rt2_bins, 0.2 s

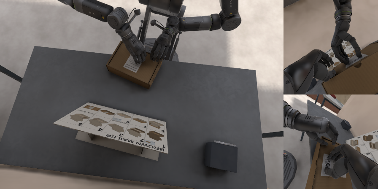R 329 -10 867, 0 1 -100, 42 91 1, 35, tips 16 21 124, 21 72 125, 4 71 125, -13 73 121, -28 75 110. L 323 70 877, 84 -8 -53, -53 5 -85, 19, tips 15 -31 124, 21 -65 126, 4 -66 125, -12 -66 122, -28 -68 109. Base. Camera 765 153 1655, -29 -9 -95, -33 94 1

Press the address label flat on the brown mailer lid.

0 138 127 128 127 128 137 159 128 128 128 128 128 128 128 128 128 128 128 128 128 128 128 134 127 128 128 127 139 189 128 129 128 128 128 128 128 128 128 128 128 128 128 128 128 128 128 128
